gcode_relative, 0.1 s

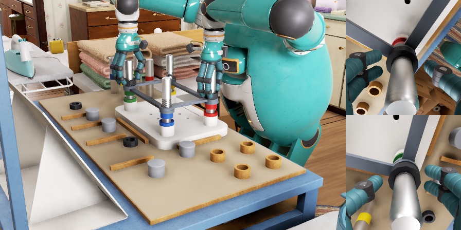R 456 -116 144, 0 0 -100, 95 31 0, 53, tips 0 -35 145, 12 35 146, -12 35 147. L 306 124 144, 0 -1 -100, -87 -49 1, 53, tips 0 36 145, 12 -35 146, -12 -35 146. Base. Camera 1012 1100 516, -47 -81 -35, -86 51 0

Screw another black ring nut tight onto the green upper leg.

T1 G91 G1 X0.2 Y0.0 Z0.4 A0.0 B-0.1 C12.6 S53.3
T2 G91 G1 X0.4 Y-0.1 Z0.0 A0.0 B-0.1 C12.5 S53.3
